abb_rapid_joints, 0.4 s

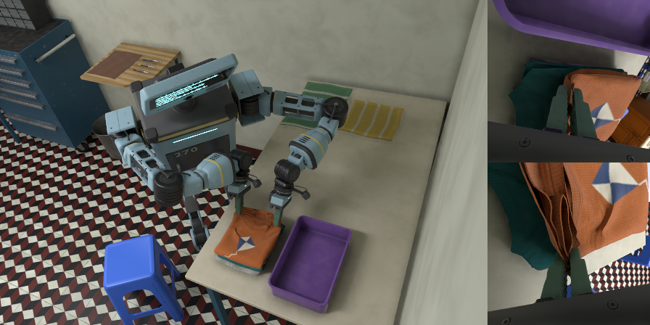R joints 116 -14 -106 104 -107 100 -110, 351 73 873, 40 -27 -87, 64 -60 48, 6. L joints 105 61 -96 125 -111 53 115, 460 189 873, 30 -38 -88, 65 -59 48, 6. Torso joints 415. Base. Camera 1342 -57 2118, -70 13 -70, 31 94 -13
T_ROB_R: MoveAbsJ [116.0,-13.7,-106.2,103.6,-107.2,100.1,-109.6], vmax, fine, tool0;
T_ROB_R: g_MoveTo 6.4;
T_ROB_L: MoveAbsJ [105.4,61.1,-95.8,125.0,-111.0,53.0,115.2], vmax, fine, tool0;
T_ROB_L: g_MoveTo 6.0;
Set_torso [415.3];
Set_base [0.0,0.0,0.0];

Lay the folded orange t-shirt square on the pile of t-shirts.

T_ROB_R: MoveAbsJ [113.6,-15.9,-107.5,101.5,-109.3,102.2,-109.1], vmax, fine, tool0;
T_ROB_R: g_MoveTo 5.7;
T_ROB_L: MoveAbsJ [102.8,62.9,-96.2,125.9,-115.1,49.4,116.2], vmax, fine, tool0;
T_ROB_L: g_MoveTo 4.6;
Set_base [-0.1,0.1,0.0];
